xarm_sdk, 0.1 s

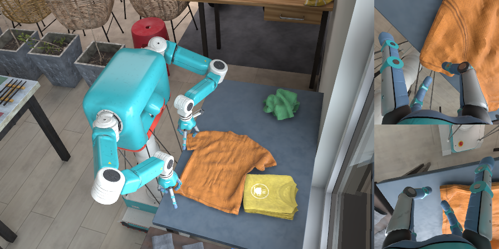R 289 -303 44, 0 0 -100, 83 55 0, 30, tips 0 -22 123, 92 0 112, 0 21 123, -91 0 113. L 267 10 51, -1 -1 -100, 100 9 -1, 32, tips 0 23 123, 92 0 112, 0 -23 123, -94 0 111. Base. Camera 766 -1003 1369, -30 60 -74, 94 32 -12
right.set_servo_cartesian([289.5, -302.8, 44.3, 179.8, 0.2, 123.5])
right.set_gripper_position(200)
right.move_thumb(0.0, -21.6, 123.3)
right.move_index(92.2, 0.0, 112.0)
right.move_middle(0.0, 21.4, 123.2)
right.move_ring(-91.2, 0.0, 112.9)
left.set_servo_cartesian([267.4, 10.1, 51.5, -179.5, 0.6, 95.4])
left.set_gripper_position(215)
left.move_thumb(0.0, 22.7, 123.0)
left.move_index(92.2, 0.0, 112.0)
left.move_middle(0.0, -22.6, 123.0)
left.move_ring(-93.7, 0.0, 110.8)
base.move(0.0, 0.0, 0.0)

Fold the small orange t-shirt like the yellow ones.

right.set_servo_cartesian([289.2, -300.4, 51.2, 179.9, 0.2, 116.3])
right.move_thumb(0.0, -21.3, 123.4)
right.move_index(96.1, 0.0, 108.1)
right.move_middle(0.0, 21.3, 123.0)
right.move_ring(-95.7, 0.0, 108.8)
left.set_servo_cartesian([267.4, 10.3, 51.1, -179.5, 0.7, 95.2])
left.set_gripper_position(214)
left.move_thumb(0.0, 22.8, 123.0)
left.move_index(96.1, 0.0, 108.1)
left.move_middle(0.0, -22.7, 123.0)
left.move_ring(-96.9, 0.0, 107.9)
base.move(0.1, 0.0, 0.0)
